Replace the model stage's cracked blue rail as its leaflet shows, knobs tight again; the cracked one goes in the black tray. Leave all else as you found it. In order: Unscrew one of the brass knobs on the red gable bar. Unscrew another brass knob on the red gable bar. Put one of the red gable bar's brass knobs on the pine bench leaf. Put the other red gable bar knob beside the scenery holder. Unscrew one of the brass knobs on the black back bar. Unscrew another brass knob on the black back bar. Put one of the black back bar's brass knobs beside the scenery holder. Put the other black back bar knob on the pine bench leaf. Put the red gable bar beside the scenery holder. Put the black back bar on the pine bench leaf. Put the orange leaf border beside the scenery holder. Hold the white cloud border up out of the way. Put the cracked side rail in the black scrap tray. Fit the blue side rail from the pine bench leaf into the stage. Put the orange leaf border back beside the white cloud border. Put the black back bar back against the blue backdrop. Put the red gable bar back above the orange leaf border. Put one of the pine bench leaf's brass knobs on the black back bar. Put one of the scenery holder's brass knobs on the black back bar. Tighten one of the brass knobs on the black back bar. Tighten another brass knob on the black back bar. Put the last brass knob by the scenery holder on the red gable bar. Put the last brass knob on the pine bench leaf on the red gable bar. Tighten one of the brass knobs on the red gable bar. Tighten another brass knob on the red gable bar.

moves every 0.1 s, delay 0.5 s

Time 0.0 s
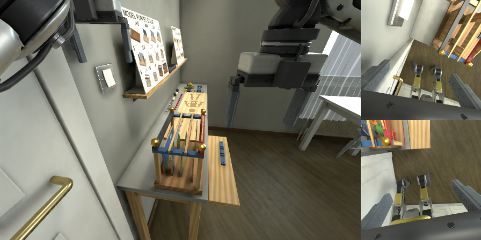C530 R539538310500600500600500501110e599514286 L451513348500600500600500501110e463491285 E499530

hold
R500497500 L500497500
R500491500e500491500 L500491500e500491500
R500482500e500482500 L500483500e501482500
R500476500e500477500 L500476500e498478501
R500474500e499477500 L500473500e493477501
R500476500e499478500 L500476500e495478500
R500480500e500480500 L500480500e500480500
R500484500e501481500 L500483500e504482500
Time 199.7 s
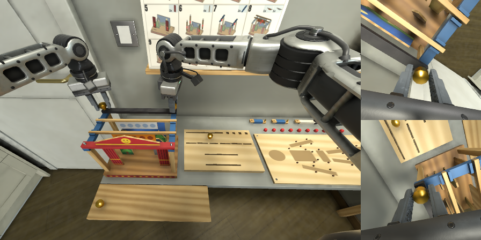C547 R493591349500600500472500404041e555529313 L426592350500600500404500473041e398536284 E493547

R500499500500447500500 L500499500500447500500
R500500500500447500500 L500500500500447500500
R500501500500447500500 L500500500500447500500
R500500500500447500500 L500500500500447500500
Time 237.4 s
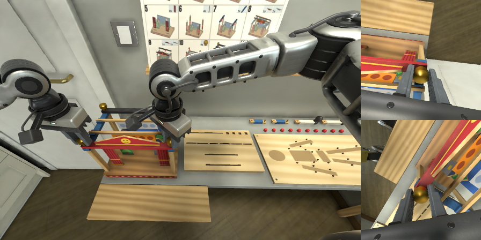C547 R492591309500600500435500576026e563522313 L425591310500600500402500521026e377537257 E493547

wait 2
R500501500500478500515 L499501500500478500515
R500501500500457500506 L499501500500457500506
R500501500500450500500 L500501500500449500500
R500501500500449500500 L500500500500448500500
R500501500500448500500 L500500500500448500500
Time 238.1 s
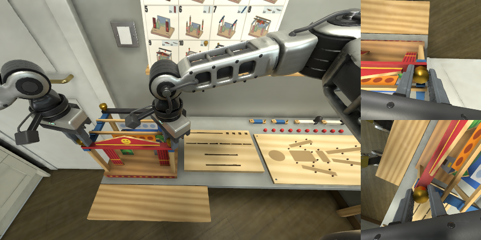C547 R492592309500600500436500577026e563523313 L425592310500600500402500522026e377537257 E493547

R500501500500448500500 L500500501500449500500e500497501
R499501501500449500500 L500500501500449500500
R499500501500449500500 L500499500500449500500
R500500500500448500500e500498500 L500500499500449500500
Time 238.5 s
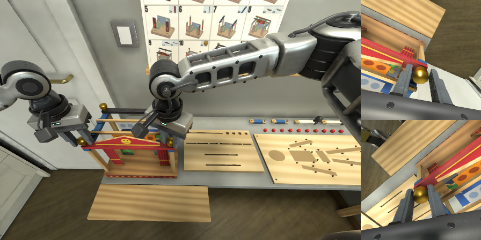C547 R492592309500600500404500527026e563524313 L425592310500600500407500462032e377538256 E493547

R500500500500448500500 L500500500500448500500
R500500500500449500500 L500500501500448500500
R500500500500449500500 L500500500500449500500
R500500500500449501500 L500500500500449500500
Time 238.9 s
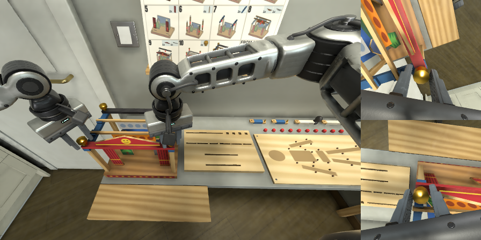C547 R492592309500600500413500451032e563525313 L425592310500600500461500408032e377538257 E493547

R500500500500449501500 L500500500500449500500
R500500500500448500500 L500500500500449500500
R500500500500448499500 L500501500500448500500e499499499
R500500500500449500500 L500501500500448500500
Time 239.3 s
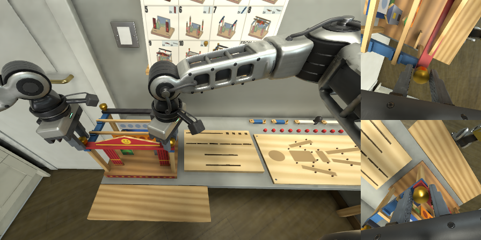C547 R492592309500600500473500404032e563525313 L425592310500600500537500407032e377539256 E493547

R500500500500449500500 L500500500500449500500
R500500500500449500500e501499500 L501500500500449500500
R500500500500449500500 L500500500500449500500
R500500500500449500500 L500500500500449500500
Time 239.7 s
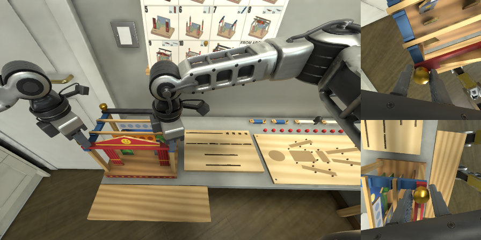C547 R492592309500600500549500413032e563526313 L425592310500600500592500460032e377540256 E493547

R500501500500448500500 L500500500500448500500e499499499
R500500500500448500500 L500500500500448500500
R500500500500449500500 L500500500500449500500
R500500500500449500500 L500500500500449500500
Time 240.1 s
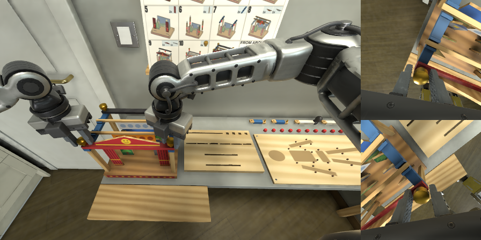C547 R492592309500600500596500472032e564526313 L425592310500600500593500536032e377540257 E493547

R500500500500449500500e499499500 L500500500501449500500
R500500500500449500500 L500500500501449500500
R500500500500456500487 L500500500500456500487
R500500500500493500500 L500500500500493500500
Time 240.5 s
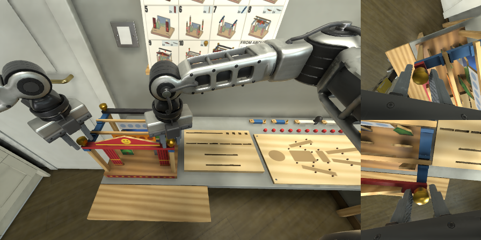C547 R492592309500600500588500548032e564527313 L425592310500600500540501592032e377541257 E493547

R500500500500532500500 L500500500500532500500e499496500
R500500500500550500500e500498500 L500500500500550500500
R500500500500554500500 L500500500500554500500
R500500500500554500504 L500500500500554500500
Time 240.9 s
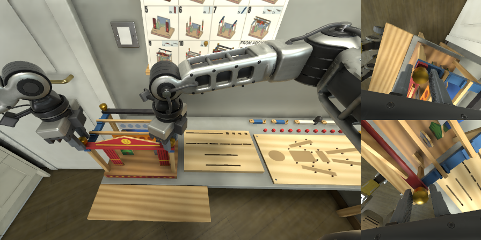C547 R492592309500600500531500595030e564527313 L425592310500600500466500594032e377542256 E493547

R500500500500554500500 L500500500500554500504
R500500500500554500500e500498500 L500500500500554500500
R500500500500553500500 L500500500500554500500
R500500500500553500500 L500500500500553500500
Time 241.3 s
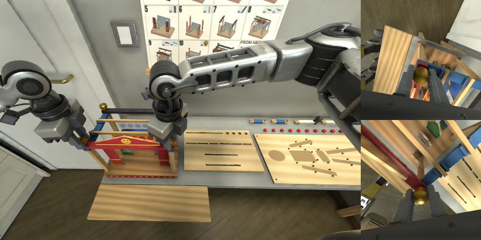C547 R492593309500600500569500572026e564527313 L425593310500600500511500599026e377540256 E493547

R500500500500554500500 L500500500500553500500
R499500500500554500500e500498500 L500500500500554500500
R499500500500554500500 L500500500500554500500
R500500500500554500500 L500500500500554500500
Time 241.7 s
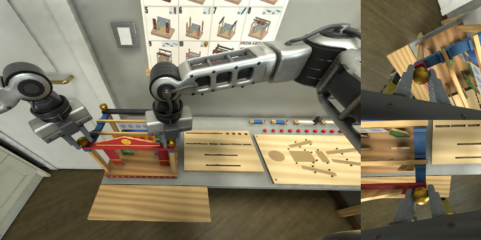C547 R492593309500600500600500499026e564527313 L425593310500600500580500560026e377541256 E493547

R500500500500554500500e501497500 L500500500500554500500e499496500
R500500500500553500500 L500500500500553500500
R500500500500553500500 L500500500500553500500
R500500500500554500500 L500500500500554500500
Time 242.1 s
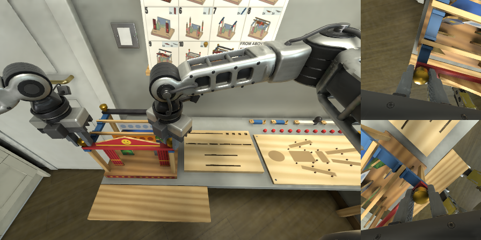C547 R492593309500600500568500426026e563526313 L425593310500600500599500483026e377540256 E493547

R500500500500554500500 L500500500500554501500
R500500500500554500500 L500500500500554501500
R500500500501554500500 L500500500500554500500e500495501
R500500500501554500500e501496500 L500500500500554500500
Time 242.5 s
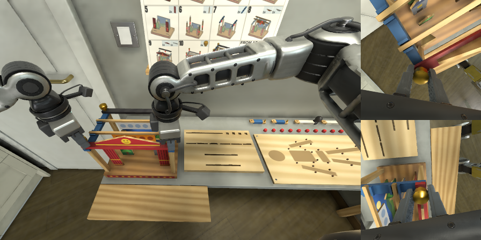C547 R492592309501600500503500400026e563525313 L425592310500600500564500423026e377539256 E493547

R500500500500554500500 L500500500500553500500
R500500500500553500500 L500500500500553500500
R500500500500553500500 L500500500500554500500
R500500500500554500500e500495499 L500500500500554500500
